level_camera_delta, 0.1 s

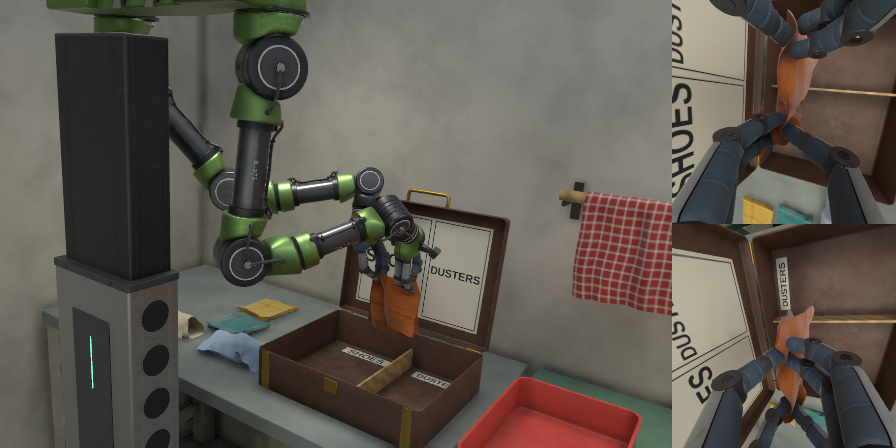R 208 465 1376, 14 95 27, -56 30 -77, 0, tips 0 -8 146, 12 11 146, -12 7 148. L 131 466 1430, 34 94 11, -56 29 -78, 0, tips 0 7 143, 12 -8 147, -12 -12 145. Base. Camera 1532, 1 23 97, 100 -5 0

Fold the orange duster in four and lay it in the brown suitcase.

R500500500500500500500t500515493i500493497m500486493 L499500500500500500500t500491496i500511495m500506498 B500461500
